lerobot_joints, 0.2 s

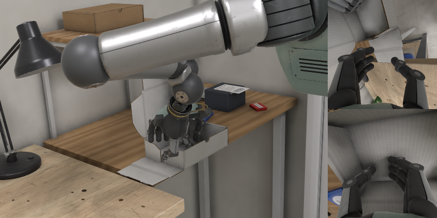R joints 87 16 -116 78 -66 -1 67, 566 -117 21, 3 -7 -100, 7 100 -7, 29, tips 0 -25 145, 23 21 145, 0 22 146, -23 22 146. L joints 76 40 -102 125 -58 -52 134, 492 94 93, 55 -16 -82, -72 41 -56, 40, tips 0 30 145, 23 -28 146, 0 -27 146, -23 -28 146. Torso joints 876. Base. Camera -353 1012 616, 64 -70 -32, -75 -66 -6
{"right_j1.pos": 87.0, "right_j2.pos": 16.0, "right_j3.pos": -116.0, "right_j4.pos": 78.5, "right_j5.pos": -65.9, "right_j6.pos": -1.2, "right_j7.pos": 67.5, "right_grip.pos": 23, "right_thumb_x.pos": 0.0, "right_thumb_y.pos": -24.6, "right_thumb_z.pos": 145.0, "right_index_x.pos": 23.0, "right_index_y.pos": 21.1, "right_index_z.pos": 145.2, "right_middle_x.pos": 0.0, "right_middle_y.pos": 21.9, "right_middle_z.pos": 145.9, "right_ring_x.pos": -23.0, "right_ring_y.pos": 22.4, "right_ring_z.pos": 146.5, "left_j1.pos": 76.1, "left_j2.pos": 39.8, "left_j3.pos": -102.0, "left_j4.pos": 125.1, "left_j5.pos": -58.3, "left_j6.pos": -52.0, "left_j7.pos": 134.5, "left_grip.pos": 32, "left_thumb_x.pos": 0.0, "left_thumb_y.pos": 30.1, "left_thumb_z.pos": 144.6, "left_index_x.pos": 23.0, "left_index_y.pos": -27.5, "left_index_z.pos": 146.3, "left_middle_x.pos": 0.0, "left_middle_y.pos": -27.4, "left_middle_z.pos": 146.4, "left_ring_x.pos": -23.0, "left_ring_y.pos": -27.7, "left_ring_z.pos": 146.4, "t1.pos": 875.6, "forward.pos": 0.0, "left.pos": 0.0, "turn_left.pos": 0.0}

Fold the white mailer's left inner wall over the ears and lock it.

{"right_j1.pos": 86.2, "right_j2.pos": 15.7, "right_j3.pos": -116.5, "right_j4.pos": 77.6, "right_j5.pos": -65.2, "right_j6.pos": -1.6, "right_j7.pos": 67.0, "right_grip.pos": 24, "right_thumb_x.pos": 0.0, "right_thumb_y.pos": -24.5, "right_thumb_z.pos": 145.2, "right_index_x.pos": 23.0, "right_index_y.pos": 23.4, "right_index_z.pos": 146.7, "right_middle_x.pos": 0.0, "right_middle_y.pos": 23.8, "right_middle_z.pos": 146.7, "right_ring_x.pos": -23.0, "right_ring_y.pos": 22.7, "right_ring_z.pos": 146.5, "left_j1.pos": 71.7, "left_j2.pos": 43.3, "left_j3.pos": -105.5, "left_j4.pos": 126.8, "left_j5.pos": -46.6, "left_j6.pos": -62.2, "left_j7.pos": 131.7, "left_grip.pos": 32, "left_thumb_x.pos": 0.0, "left_thumb_y.pos": 30.2, "left_thumb_z.pos": 144.5, "left_index_x.pos": 23.0, "left_index_y.pos": -27.6, "left_index_z.pos": 146.3, "left_middle_x.pos": 0.0, "left_middle_y.pos": -28.1, "left_middle_z.pos": 146.1, "left_ring_x.pos": -23.0, "left_ring_y.pos": -27.8, "left_ring_z.pos": 146.3, "t1.pos": 876.0, "forward.pos": 0.0, "left.pos": 0.1, "turn_left.pos": 0.0}
